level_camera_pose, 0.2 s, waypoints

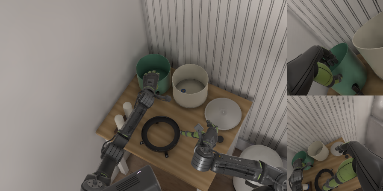R 69 1327 617, -48 61 63, 87 24 43, 96, tips 15 -12 123, 21 106 124, 4 106 125, -13 107 122, -28 104 102. L -104 1632 1032, 5 89 45, -15 46 -88, 31, tips 15 -24 124, 21 -70 125, 4 -70 125, -12 -71 122, -27 -73 109. Base. Camera 1771, -9 86 50, 99 10 0
R517832404452561563587524543096t500500500i500500500m500500500r500500500l500500500 L474908508505589545485546412031t500500500i500500500m500500500r500500500l500500500 B500500500

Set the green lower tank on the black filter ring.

L474913508506589545485546412032r500499500
